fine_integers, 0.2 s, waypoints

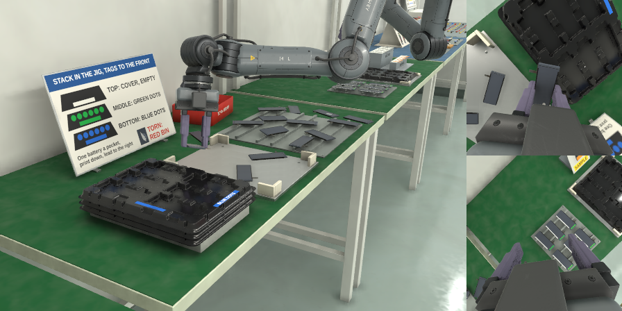R 427 -459 228, 41 -23 -88, -46 -89 2, 94. L 272 694 107, -13 26 -96, 66 74 11, 37. Base. Camera -451 1488 481, 57 -74 -36, -79 -61 1
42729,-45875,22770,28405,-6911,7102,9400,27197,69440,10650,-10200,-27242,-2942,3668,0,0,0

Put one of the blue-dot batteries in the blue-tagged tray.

42751,-45865,22781,28409,-6913,7099,9400,27731,71068,10468,-8235,-28467,-2589,0,20,13,0
